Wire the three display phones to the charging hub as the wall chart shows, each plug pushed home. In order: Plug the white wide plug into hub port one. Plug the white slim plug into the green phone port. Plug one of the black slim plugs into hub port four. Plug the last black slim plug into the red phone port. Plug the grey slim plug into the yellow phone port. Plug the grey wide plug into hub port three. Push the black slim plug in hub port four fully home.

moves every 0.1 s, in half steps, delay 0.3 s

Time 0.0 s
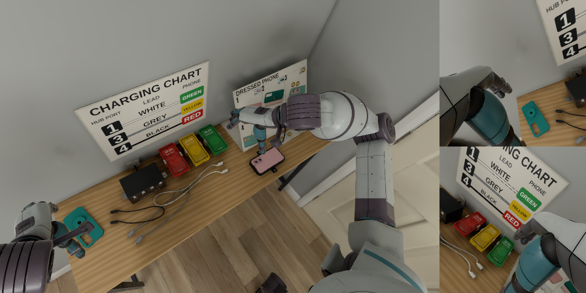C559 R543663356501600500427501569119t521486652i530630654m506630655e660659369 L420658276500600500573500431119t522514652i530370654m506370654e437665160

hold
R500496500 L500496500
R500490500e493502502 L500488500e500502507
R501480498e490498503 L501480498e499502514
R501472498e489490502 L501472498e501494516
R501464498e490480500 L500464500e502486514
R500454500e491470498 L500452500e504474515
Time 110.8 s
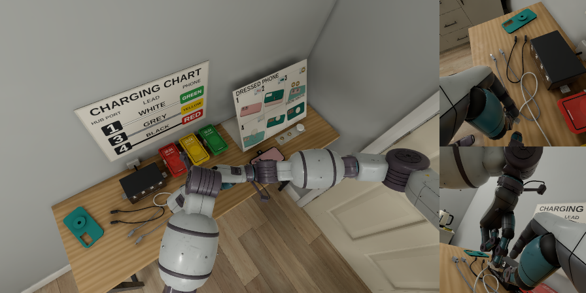C559 R507701324424563482435424507009t521537653i523579655m509554593e671657331 L493704317519588543570457557000t510447649i527435655m509444579e495677201

R483476502513486497500 L487514466505486522500
R494490501 L487512466505486522500
L488514464505486522500
L485514464506486524500e494504469
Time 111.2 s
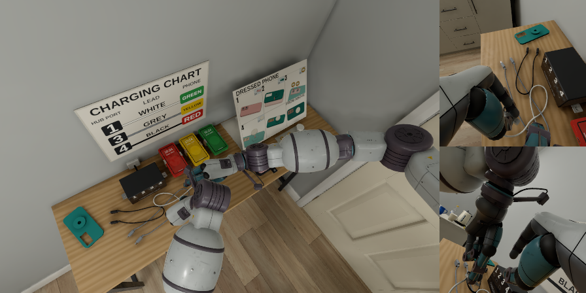C559 R498690323429568481435427480009t521537653i523579655m509554593e659637339 L488707309499588547570467564000t509447648i527436654m509444579e494680193

L484516463505488522500
L487516466506488521500
L489518470506490518500
L491520477506492515500
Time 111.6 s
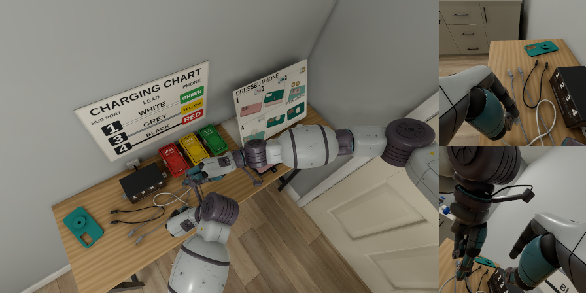C559 R497689323430569480436427476009t521537653i523579655m509554593e656633340 L485710301479585549567476570000t508447648i527436654m509444579e493682186

L493522484503494513500e515520481
L496524489502496507500e521524487
L498526493502498504500e523524488
L498524499e522522492
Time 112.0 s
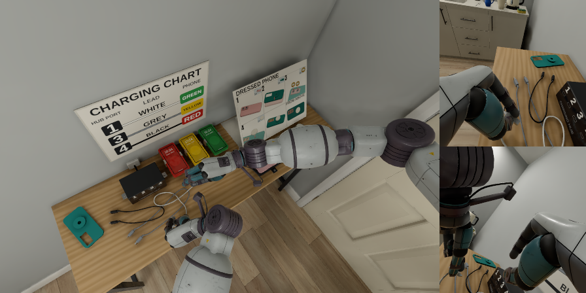C559 R497689323430569480436427476009t521537653i523579655m509554593e656633340 L481713295465579551565481573000t508447648i527436654m509444579e493683180

L501526498e522522495
L500518500e514514496
hold
hold
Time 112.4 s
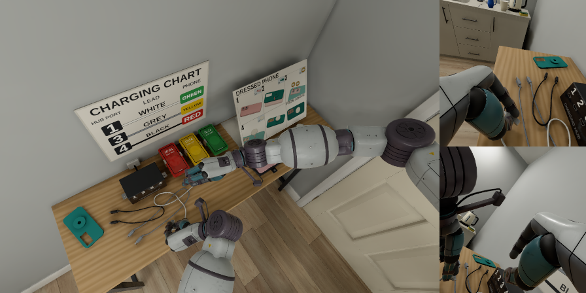C559 R497689323430569480436427476009t521537653i523579655m509554593e656633340 L481718293461577551565483574000t508447648i527436654m509444579e498688178

hold
hold
hold
L500498500
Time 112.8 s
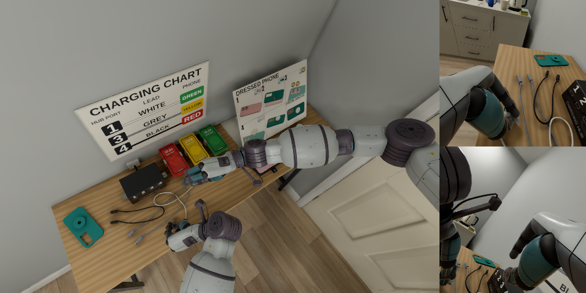C559 R497689323430569480436427476009t521537653i523579655m509554593e656633340 L480721293461577551565483574000t508447648i527436654m509444579e500690177

hold
L500498500
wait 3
Lt505495499i500510496
Lt500501500i500501500
Li500499500
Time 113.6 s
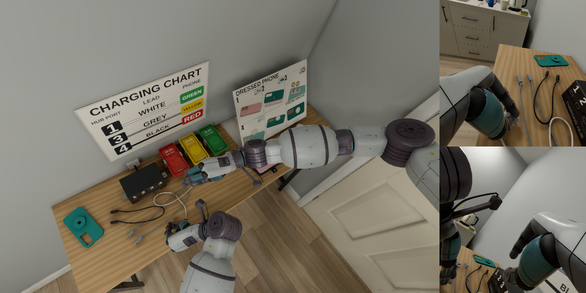C559 R497689323430569480436427476009t521537653i523579655m509554593e656633340 L481720293461577551565483574000t508447648i527436654m509444579e500690177

hold
Lt501501500i500499499
Li500499500
Lt502506501i500495500m500500501
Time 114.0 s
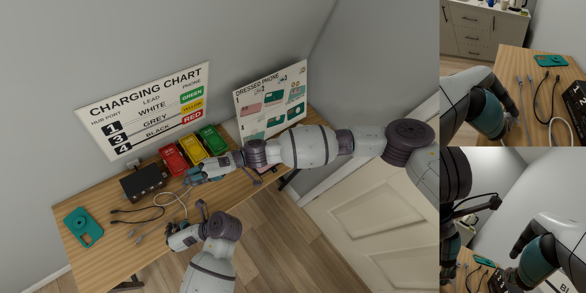C559 R497689323430569480436427476009t521537653i523579655m509554593e656633340 L481720293461577551565483574000t508449648i527435655m509444579e500690177

Lt508514503i498486500m500501506
Lt510515504i497486500m500500507
Lt509510503m500500507
Lt505503502i498497501m500500507
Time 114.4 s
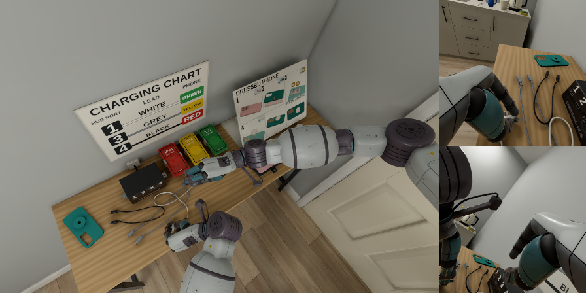C559 R497689323430569480436427476009t521537653i523579655m509554593e656633340 L481720293461577551565483574000t509453649i527432654m509444579e500690177

Lt503500501m500500503
L501494498i499500500m500500503e506506499
L505482494m500500502e517516498
L508474491500502500500t501500500e519518492
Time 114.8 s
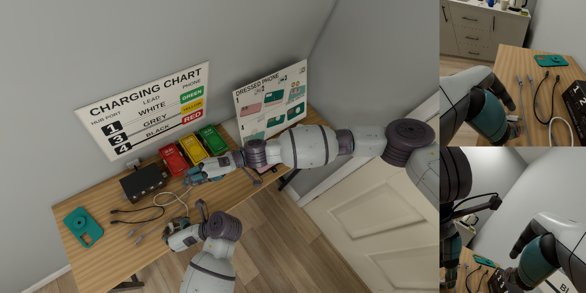C559 R497689323430569480436427476009t521537653i523579655m509554593e656633340 L481720293461577551565483574013t519465653i524419655m509445589e500690177

L505474488498508499500m500501502e513512485
L501480486498516499500e504508473
L498488483497522497500e495502459
L498494483497528497500m500500501
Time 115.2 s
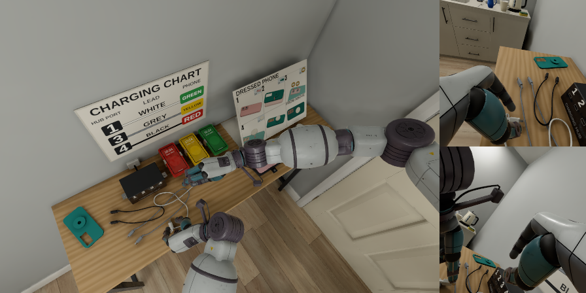C559 R497689323430569480436427476009t521537653i523579655m509554593e656633340 L482716292462577552566483574012t521464653i523419655m509445591e502693176

L497490485497532497500
L497492482497534497500
L497494482497534500500
L497492482497534500500e467464439
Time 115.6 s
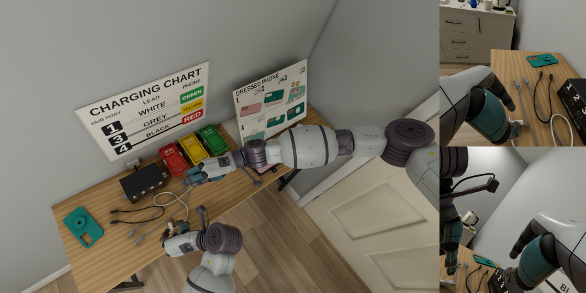C559 R497689323430569480436427476009t521537653i523579655m509554593e656633340 L482714289471578555575483564012t521464653i523419655m509446593e501693169

L498492483497534500500e466460441
L497492482499534502500e467458439
R500502500 L500496482499534502500e472460440
L499496486499526502500
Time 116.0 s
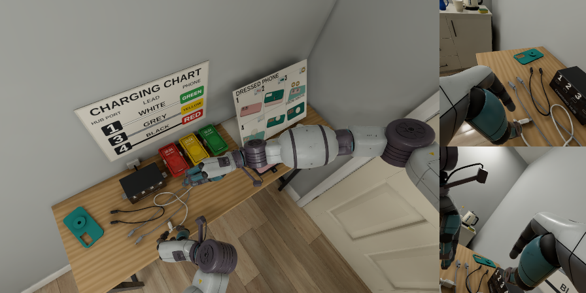C559 R497689323430569480436427476009t521537653i523579655m509554593e656633340 L482712286487580558590485541012t521464653i523419655m509446593e495687157

L498496493500514500500
hold
L502500501
hold
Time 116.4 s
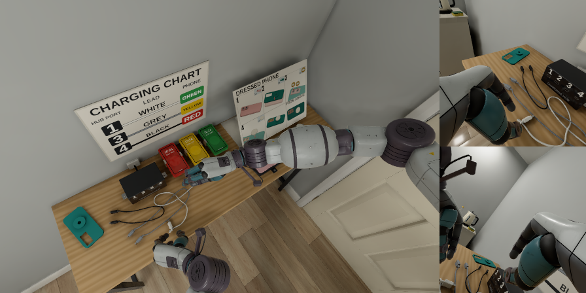C559 R497688323430569480436427476009t521537653i523579655m509554593e656633340 L482711283497581558597487522012t521464653i523419655m509446593e489679146

L489486491501500498500
L469460475503500497500
L451444465505498491500
L440448469508496484500e473448451
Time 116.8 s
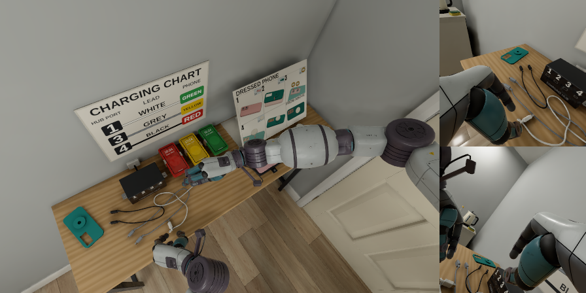C559 R497689323430569480436427476009t521537653i523579655m509554593e656633340 L482711283498581559597487521012t521464653i523419655m509446593e489678145

L434458479511496478500e476450457
L426462489513496475500e481456463
L424466494514494470500e486462470
L424468494515492469500e486468476
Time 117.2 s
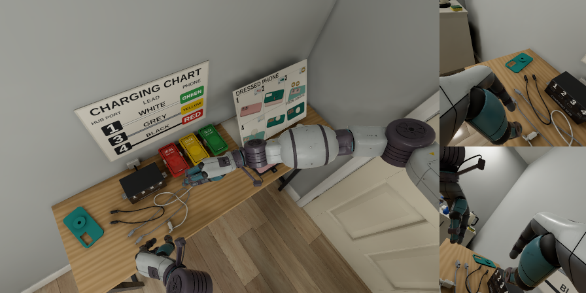C559 R497689323430569480436427476009t521537653i523579655m509554593e656633340 L472700277504578562595478522012t521464653i523419655m509446593e484670137

L424468494514492467500e488472483
L425470493513492469500e489476491
L423464496511492471500
L424470494510492469500
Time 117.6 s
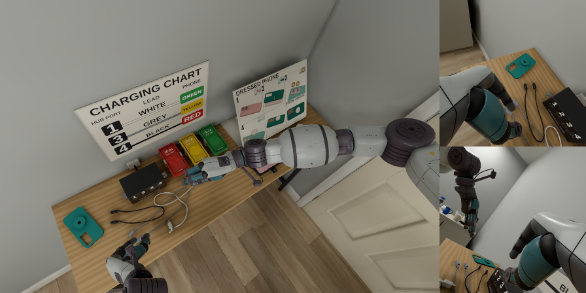C559 R497689323430569480436427476009t521537653i523579655m509554593e656633340 L457693276517569571587455523012t521464653i523419655m509446593e481662131

L440476497508494475500
L470486499
hold
L503500500500500500500
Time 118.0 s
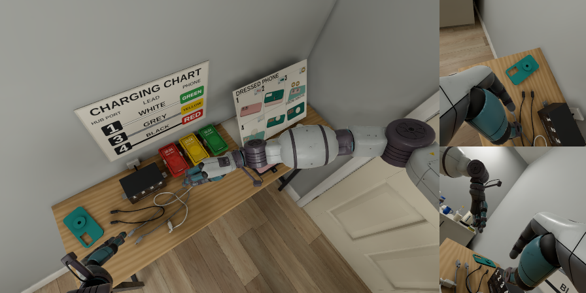C559 R497689323430569480435427476009t521537653i523579655m509554593e656633340 L442686275527558577573435523012t521464653i523419655m509446593e479658130

hold
L500500500
hold
R494500501
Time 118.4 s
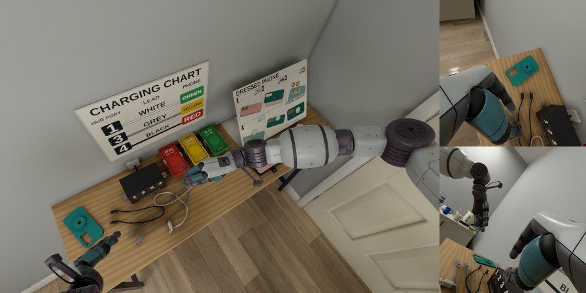C559 R497689323430569480436427476009t521537653i523579655m509554593e656633340 L440685275529556577570433523012t521464653i523419655m509446593e478658131

R487498503502504501500
R479498506503508503500
R472498508503512503500
R466498513503514503500e488532490
R462500515503518503500e485538487
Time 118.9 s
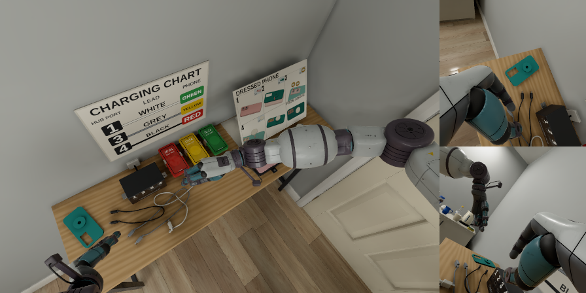C559 R496688323430569481435427477009t521537653i523579655m509554593e656634340 L440685275529556577570433523012t521464653i523419655m509446593e478658131

R461502519503520503500e486548483
R461506522503522500500e486558476
R464512525503524497500e486566470
R468520526501524493500
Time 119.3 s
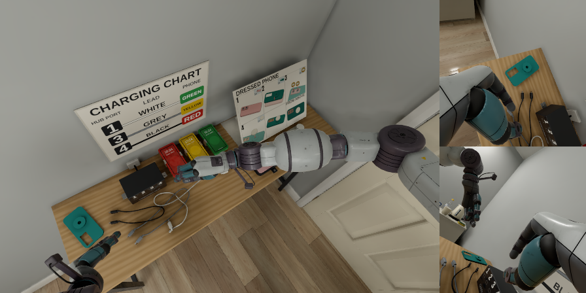C559 R489688326427568490434427481009t521537653i523579655m509554593e653640338 L440685275529557577570433523012t521464653i523419655m509446593e478658131

R476530526500524490500
R483538527499522486500e489588454
R490550525495520481500e486592447
R498562522492518475500e480590442
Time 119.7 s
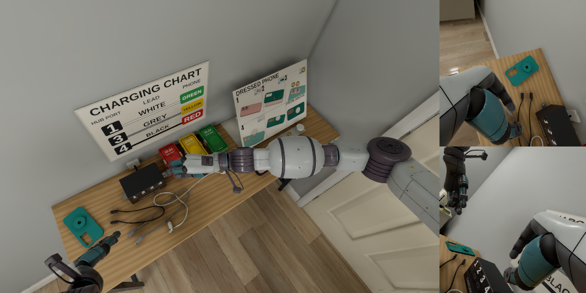C559 R481691332429570502430429491009t521537653i523579655m509554593e649651333 L440685275529557577571433523012t521464653i523419655m509446593e478658131

R501568514490512468500e473580441
R502566501488504464500e462564445
R499556489487496463500e452544455
R498544477484490463500e444524464
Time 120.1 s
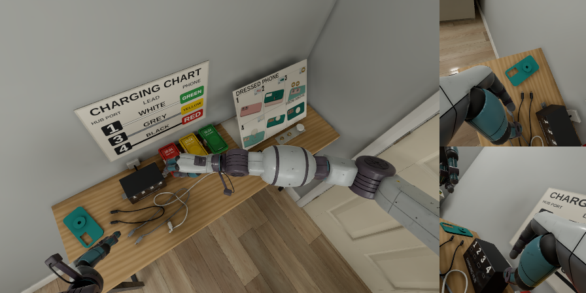C559 R479701337440580508420440504009t521537653i523579655m509554593e645667324 L440685275529557577570433523012t521464653i523419655m509446593e478658131

R497530466484486463500e439508470
R497518456484482466500e437498476
R498510449484478469500e438492480
R499502448483476470500e439488483
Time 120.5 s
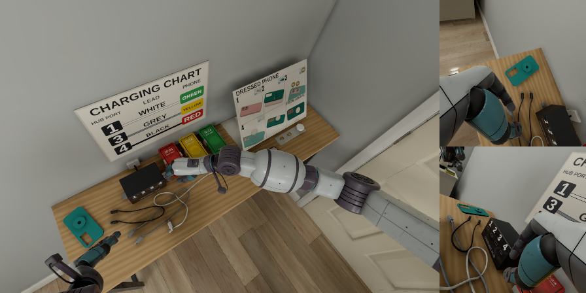C559 R480714335462593498408463507009t521537653i523579655m509554593e636676314 L440685275529557577570433523012t521464653i523419655m509446593e478658131

R502492447482474475500e442484483
R504486449484474479500e446484484
R505484450484476482500e453484485
R507484454487478484500e457486486
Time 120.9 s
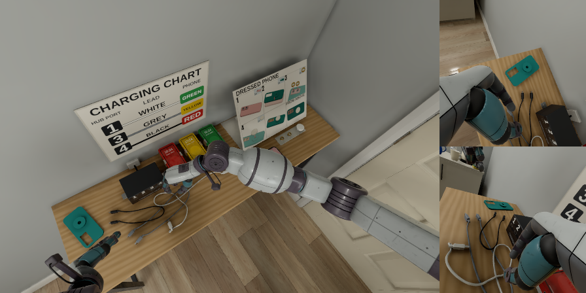C559 R481717325483597484402482497009t521537653i523579655m509554593e623675310 L440685275529557577570433523012t521464653i523419655m509446593e478658131

R508480462487480487500e463486488
R505482468489482491500e469488490
R505488475491486492500e477490494
R504492483494490495500e484492494
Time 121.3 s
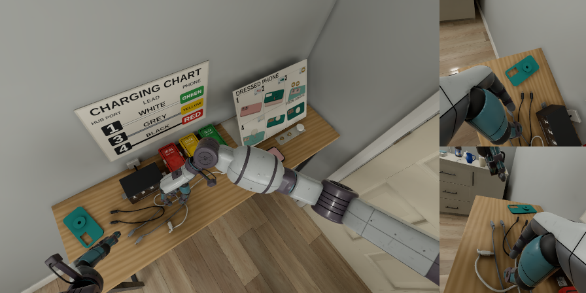C559 R483715314501596471402495481009t521537653i523579655m509554593e613673306 L440685275529557577570433523012t521464653i523419655m509446593e478658131

R502492491497494497500e490494497
hold
hold
hold
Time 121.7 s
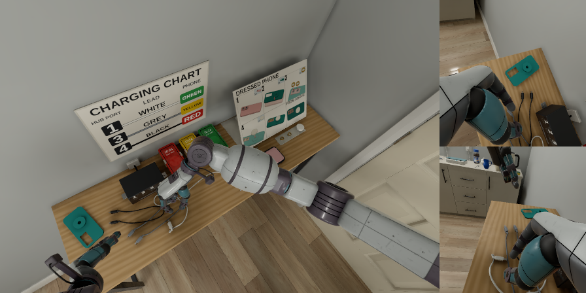C559 R484711307510593465405499469009t521537653i523579655m509554593e609671304 L440685275529557577570433523012t521464653i523419655m509446593e478658131

R498502499
R489520485496502505500
R479536469494504511500
R477546462493504512500
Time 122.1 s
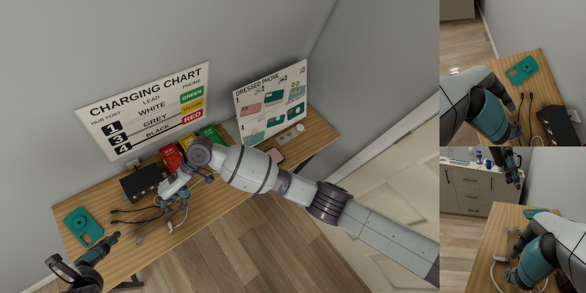C559 R485710306511593464405499468009t521537653i523579655m509554593e608671304 L440685275529556577570433523012t521464653i523419655m509446593e478658131

R477542468494504513500
R485538477495502509500
R491536485498502506500
R497532495
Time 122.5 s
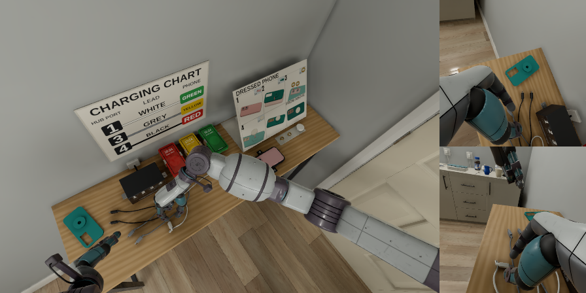C559 R481717301505592461405493469009t521537653i523579655m509554593e608676300 L440685275529557577570433523012t521464653i523419655m509446593e478658131

R498530499
R499516502
hold
R501508498
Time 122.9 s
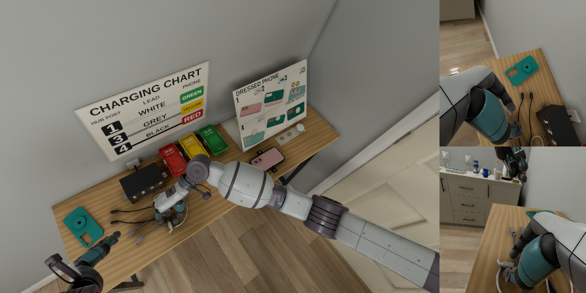C559 R478725297501591459405487471009t521537653i523579655m509554593e607679296 L440685275529557577571433523012t521464653i523419655m509446593e478658131

hold
hold
R503504500
R503502500t499500500i500498500
Rt499503500i500495500
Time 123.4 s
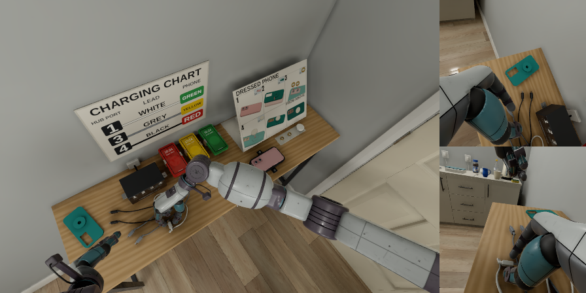C559 R478726298500591459405487471008t522538653i523579655m509554593e607679295 L440685275529557577571433523012t521464653i523419655m509446593e478658131

Ri501495500
Rt500504500i501495500
Rt500504500i501495500
Ri500495500
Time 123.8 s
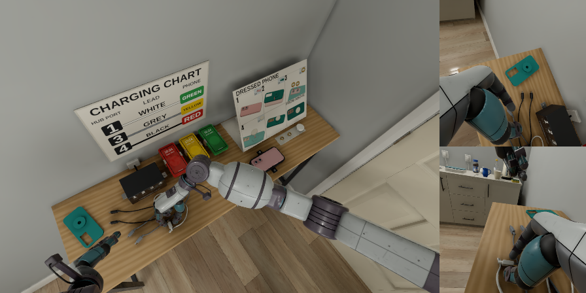C559 R478726298501591459405488471005t522539653i524576655m509554593e607680295 L440685275529556577570433523012t521464653i523419655m509446593e478658131

Rt499503500i500495500
Rt499500500i500498499
Rt500504499i501495498m500500499
Rt500507498i501492497m500499496
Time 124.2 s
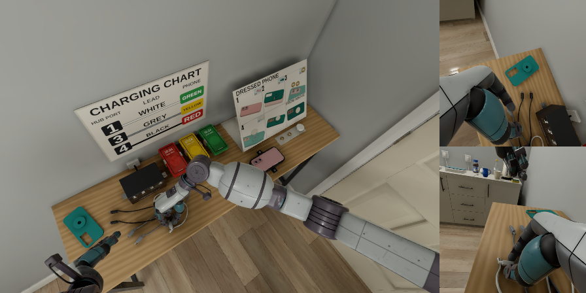C559 R478726298500591459405487471000t522543653i524571655m509554593e608680295 L440685275529556577570433523012t521464653i523419655m509446593e478658131

Rt500509497i501491497
R500500500t500508498i501492498m500500496
Rt500504499i501495499m500500496
Rt500503499i501496499m500500496
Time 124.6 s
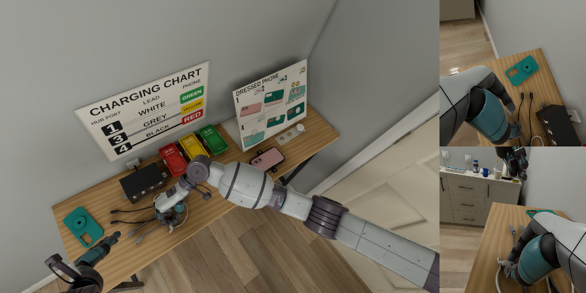C559 R479726298500591459405487471000t522543653i524569655m509554590e608680295 L440685275529556577571433523012t521464653i523419655m509446593e478658131

Rm500500496
R500498500m500501498 L503502503
R502478501499500502500 L525504513501500493500
R502454501 L552508525503500487500
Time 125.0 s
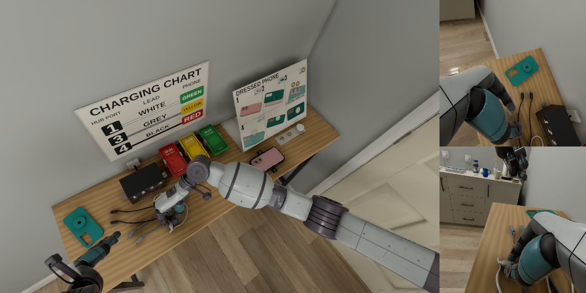C559 R479726298500591459405487471000t522544653i525570655m509553586e608680295 L440685275529556577570433523012t521464653i523419655m509446593e478658131

R502428501498504506500 L567508532503500484500
R502416504495508512500 L571508533503500484500
R503428513493512518500 L569508533503500484500
R504448524491516524500t501505499i501495498m500501499 L567510532503500484500e508522525
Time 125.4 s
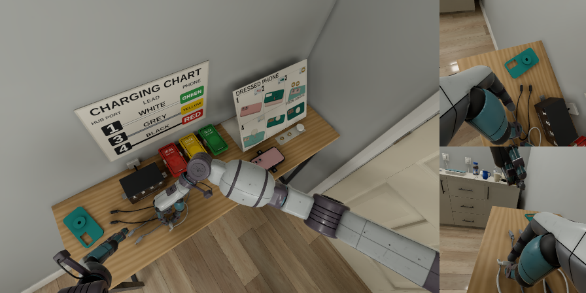C559 R479719298499591458405486472000t522543653i525569655m509554584e608679296 L447686278532554578566428522012t521464653i523419655m509446593e479660133

R504470532490518528500t501506499i501494498m500501498 L560514531501500486500
R501482540489518529500t501507499i501493498m500501497e541536488 L551518529501500486500
R501494543489520529500t501508498i501492498m500500497 L541524529502500488500
R501494543489520532500t501508497i501491497m500500497 L531530528502500491500
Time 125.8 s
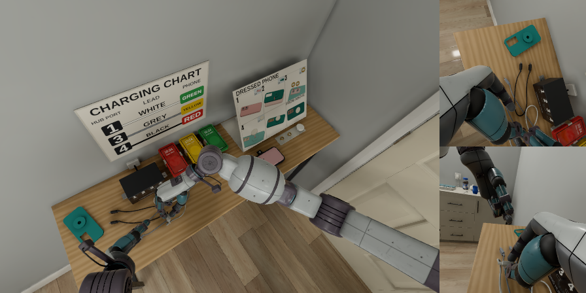C559 R478705301482588455406472482000t522543653i525569655m509555583e615682298 L462687285537548579558421521012t521464653i523419655m509446593e481666138

R501492540489520532500 L521534525
R501494537490518528500t501509498i501490497 L512540520500502497500
R499500523494512516500 L503528513
hold
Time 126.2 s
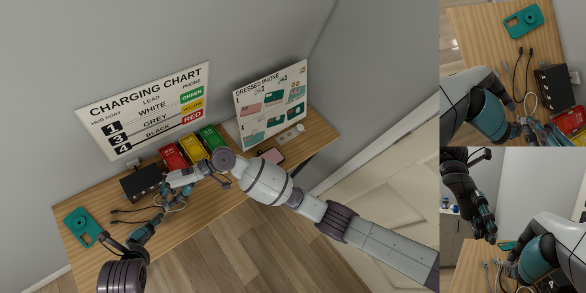C559 R478702309461579453412453495000t522544653i525569655m509555580e622690294 L469692291540545580552417520012t521464653i523419655m509446593e483671143

Rt501508498i501491497
Rt501505498i501494498
R501502498499500502500t501504499i501495499m500500502
Rm500500503
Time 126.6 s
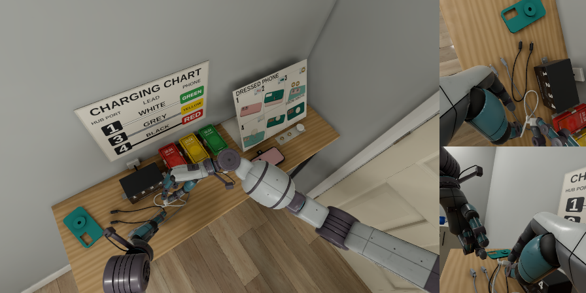C559 R477701314447571454418443505000t522544653i524569655m509555579e625694290 L471697294542544579551416520012t521464653i523419655m509446593e485674146

Rm500499503 L501502511503494505500
Rm500499502 L503504531508482512500
L507506545510478516500
L513508547511480515500
